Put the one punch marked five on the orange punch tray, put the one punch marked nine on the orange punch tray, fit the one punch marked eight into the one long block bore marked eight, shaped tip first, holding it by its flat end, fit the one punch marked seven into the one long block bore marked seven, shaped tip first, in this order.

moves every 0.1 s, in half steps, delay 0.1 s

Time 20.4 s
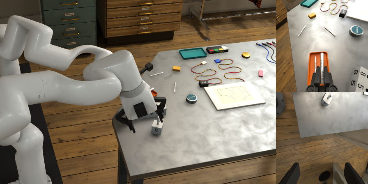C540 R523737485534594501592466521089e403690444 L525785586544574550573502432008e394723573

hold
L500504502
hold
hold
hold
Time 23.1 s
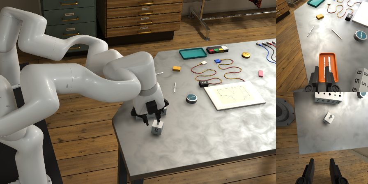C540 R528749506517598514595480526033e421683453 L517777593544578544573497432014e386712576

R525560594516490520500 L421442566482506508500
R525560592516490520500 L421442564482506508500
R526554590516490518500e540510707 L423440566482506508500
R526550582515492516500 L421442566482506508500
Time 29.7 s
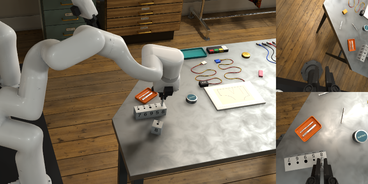C540 R543774567497594534599500510006e444693519 L464737636535594501564477427014e343690598

R500512498
R500512500
R500512500
R500512500
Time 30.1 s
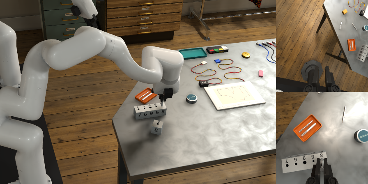C540 R543777567496594534599500510006e445693520 L464737636535594501564477427014e343690598

R500512498
R500512500
R500510500
R500510500
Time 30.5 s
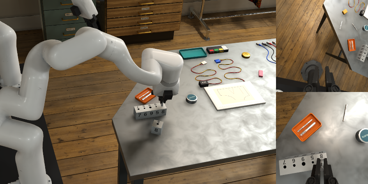C540 R543779567497594534599500510006e445694520 L464737636535594501564477427014e343690598

R500506500
hold
hold
R500502500500500500511
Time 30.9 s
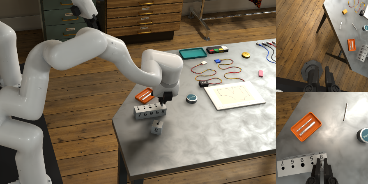C540 R543780567497594534599500510006e445694521 L464737636535594501564477427014e343690598

hold
hold
hold
R500496500
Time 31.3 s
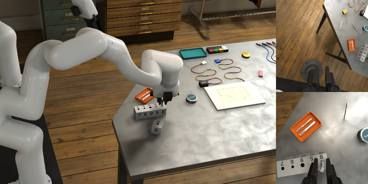C540 R543781567496594534599500510017e445694521 L464737636534594501564477427014e343690598

R500484500e493500503
R500468500
R500448500
R501438504500500500503
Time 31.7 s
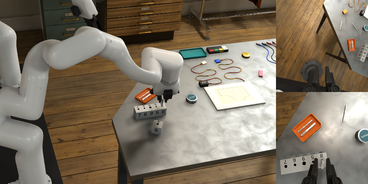C540 R543775567497594534599500510017e444693520 L464737636534594501564477427014e343690598

R512456529500504500500
R523490559500510502505
R532522582500512502500
R539532589500514500500
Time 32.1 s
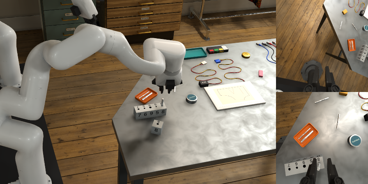C540 R545770574498594534600500506022e445694521 L464737636535594501564477427014e343690598

R541538590500514500500
R538544591500514500500e541572545
R539546589500514498500
R537546587502514499503
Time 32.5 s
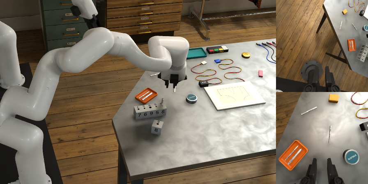C540 R553777592501594533600501497022e454707530 L464737636535594501564477427014e343690598

R532546573502514499500
R528540556502510499500
R518532539502506499500
R511522521502504500500
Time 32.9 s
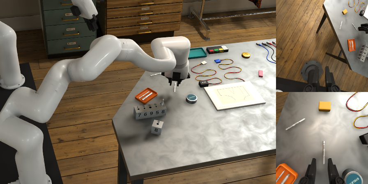C540 R559786606503594534599500489026e463723535 L464737636535594501564477427014e343690598

R506512508
R503506503
R500502502500500498500
hold
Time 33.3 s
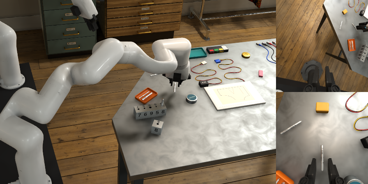C540 R560788608504594534599501488025e464725535 L464737636535594501564477427014e343690598

hold
hold
hold
R500506500500498500500
R502514499
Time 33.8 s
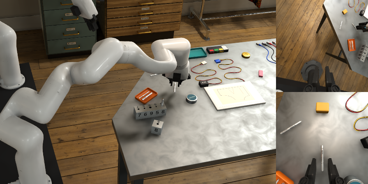C540 R560788608504594534599500488025e464725535 L464737636534594501564477427014e343690598

R502524499
R500526498
R498522501
R498520501
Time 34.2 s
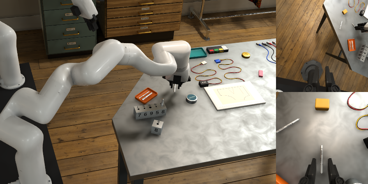C540 R560792607504594534599500489025e464726535 L464737636534594501564477427014e343690598

R500514500
hold
hold
R500500500500500500490
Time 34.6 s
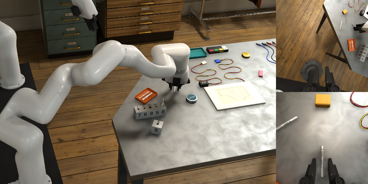C540 R560794607504594534599500489025e464726535 L464737636534594501564477427014e343690598

R500500500500500500490
R500500500500500500477
hold
hold
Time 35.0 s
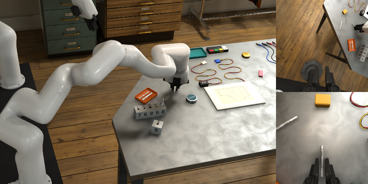C540 R560794607504594534599500489007e464726535 L464737636534594501564477427014e343690598

hold
R500500500
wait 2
R500486500
R501474496500498500500
R503462472500488500500
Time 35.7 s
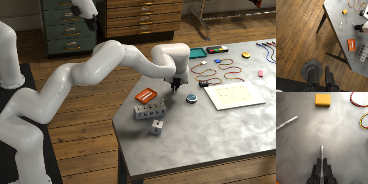C540 R560794607504594534599500489006e464726535 L464737636534594501564477427014e343690598

R502466439500476500500e498466483
R505474411500466502500
R502480404500462502500
R501488402500460502500
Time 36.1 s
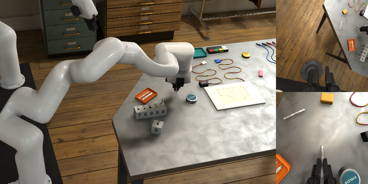C540 R560787597499594534600500503006e464720532 L464737636534594501564477427014e343690598

R503492402500460502500
R502498412500464500500
R501504426500470500500
R500510449500478502500e509498490
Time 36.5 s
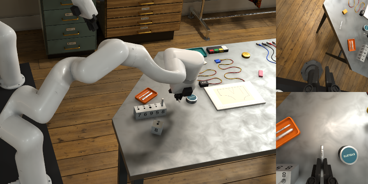C540 R561785579490594533596500529006e466714526 L464737636534594501564477427014e343690598

R501514469500488502500
R501510488500494500500
hold
hold
